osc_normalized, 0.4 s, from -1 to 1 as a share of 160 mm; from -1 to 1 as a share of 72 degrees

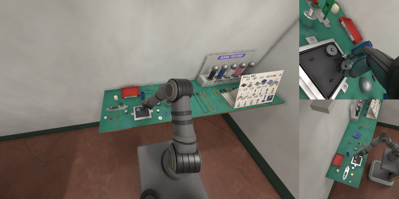R 516 93 823, 1 -6 -100, 98 20 0, 27, tips 13 18 105, 21 58 106, 5 58 105. Base. Camera 15 145 1556, 62 -12 -78, -18 -98 0

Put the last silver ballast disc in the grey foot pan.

[0.000, 0.004, -0.050, 0.000, 0.000, 0.000, 0.70, 0.000, 0.000, 0.000, 0.000, 0.000, 0.000, 0.000, 0.000, 0.000, 0.000, 0.000, 0.000]
